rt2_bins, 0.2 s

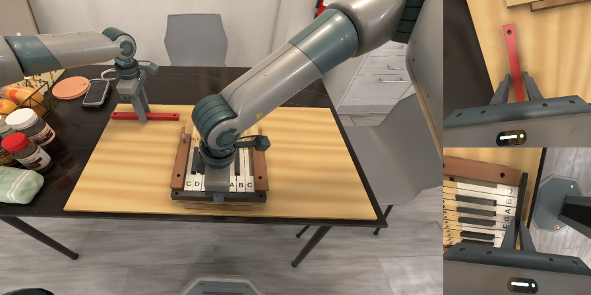R 381 20 60, 0 0 -100, -100 -1 0, 13. L 704 307 29, 0 0 -100, -100 0 0, 36. Base. Head 2 51. Camera 132 4 564, 62 2 -78, 4 -100 0

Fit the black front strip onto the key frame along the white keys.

0 128 128 128 128 128 128 200 128 128 128 128 128 128 243 128 128 128 128 128
